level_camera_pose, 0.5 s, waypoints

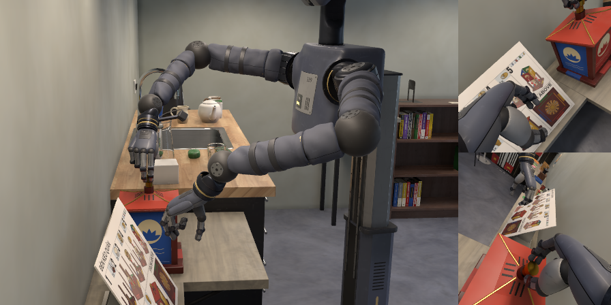R -225 467 1641, 0 100 -8, -5 -8 -100, 26, tips 15 27 125, 24 67 125, 6 69 125, -9 40 59, -21 40 53. L -98 531 1352, 3 99 13, 97 0 -26, 44, tips 15 -17 124, 23 -76 126, 6 -77 126, -10 -40 66, -22 -39 59. Base. Camera 735, 0 23 97, 100 -1 0
R444617660500600492495492400026t500500500i500500500m500500500r500500500l500500500 L475633588503599513597500474044t500500500i500500500m500500500r500500500l500500500 B500500500

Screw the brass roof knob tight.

R443617660500600493501493400036t500494500i500505500m500504500r500500503l501499505 Lr500499499
